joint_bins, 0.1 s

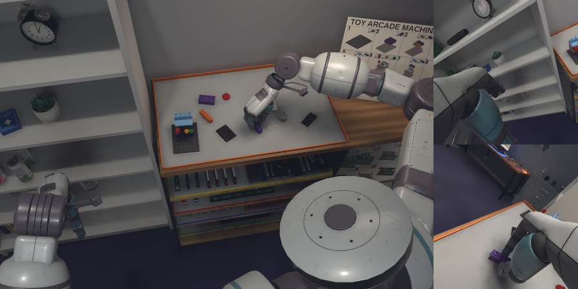R joints 134 56 -98 100 126 -64 -58, 711 -190 31, 1 3 -100, -6 100 3, 4, tips 21 40 153, 24 74 156, 9 56 79. L joints 53 91 21 121 91 -90 31, 561 473 274, 0 0 -100, -100 0 0, 119, tips 21 14 152, 30 -130 154, 6 -130 154. Torso joints 272. Camera 28 340 1183, 49 -26 -83, -47 -88 0

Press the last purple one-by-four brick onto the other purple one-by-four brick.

128 128 128 128 128 128 128 12 128 128 128 128 128 128 128 128 128 128 128 128 128 128 128 128 255 128 128 128 128 128 128 128 128 128 128
